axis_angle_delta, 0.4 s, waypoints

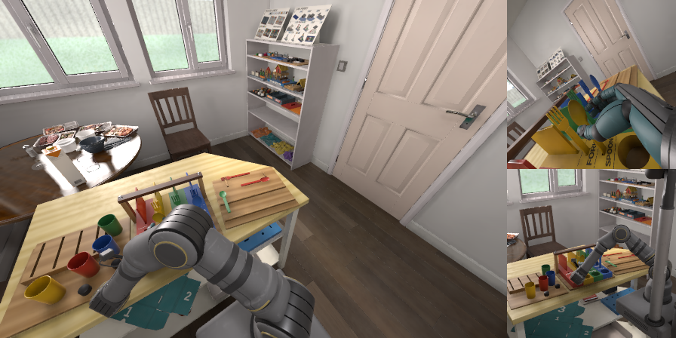R 484 184 133, 97 -18 -14, -18 -98 3, 25, tips 11 21 105, 18 59 106, 4 57 105. Base. Head -33 39. Camera 11 113 660, 65 -43 -63, -55 -83 0

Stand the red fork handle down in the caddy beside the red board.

position: 0.0 0.0 0.0; gripper: 6.0; thumb: 0.2 -3.1 -0.1; index: -0.6 3.0 -0.2; middle: 0.1 -2.0 -4.0
base: 0.0 0.0 0.0
